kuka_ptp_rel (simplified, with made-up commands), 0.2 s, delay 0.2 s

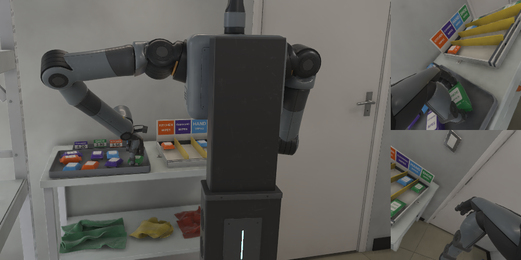R joints 9 -3 14 143 3 -115 -10, 424 -315 252, 0 0 -100, 100 0 0, 96, tips 17 -13 122, 29 106 123, 6 107 125, -18 107 121. L joints -29 86 -26 129 5 -25 64, 373 318 37, 0 1 -100, -96 26 0, 58, tips 17 -10 124, 27 -84 125, 6 -84 125, -13 -40 61. Torso joints 758. Base. Camera -1057 233 511, 97 -10 -24, -10 -99 2

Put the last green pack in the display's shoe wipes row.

R: PTP_REL {A1 0.11, A2 -0.07, A3 -0.18, A4 0.04, A5 -0.24, A6 -0.12, A7 0.02}
L: PTP_REL {A1 13.67, A2 -6.42, A3 -9.37, A4 3.13, A5 4.31, A6 -11.60, A7 -3.72}
L: GRIP(40.6)
L: SET_thumb({thumb_x -0.1, thumb_y 1.2, thumb_z 0.0})
